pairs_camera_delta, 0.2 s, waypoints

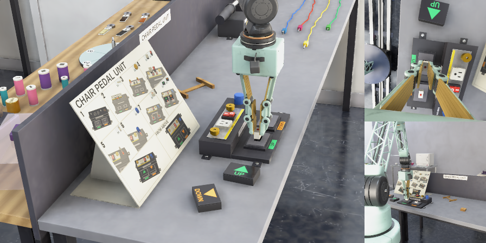R 206 9 1647, 6 88 47, -94 -12 33, 14. Camera 864, -6 -88 -47

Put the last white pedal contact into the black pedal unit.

position x=+0 y=+4 z=+2 grip=-14
